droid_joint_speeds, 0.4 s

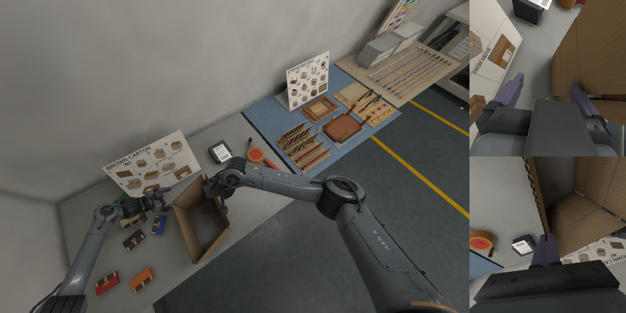R joints 58 10 -87 86 -60 -37 123, 440 96 291, 23 29 -93, -46 87 15, 2. L joints -4 34 -3 76 -57 -8 14, 432 309 175, 40 -57 -72, -74 -66 11, 94. Torso joints 760. Base. Head 0 63. Camera 223 0 1033, 45 0 -89, 0 -100 0

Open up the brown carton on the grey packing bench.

[-0.01, 0.00, -0.01, 0.00, 0.01, 0.00, 0.00, 1.00, 0.96, 0.21, -0.70, -1.19, -0.52, 0.51, -0.72, 0.00, -0.001, 0.000, 0.000, 0.000, 0.00, 0.00]
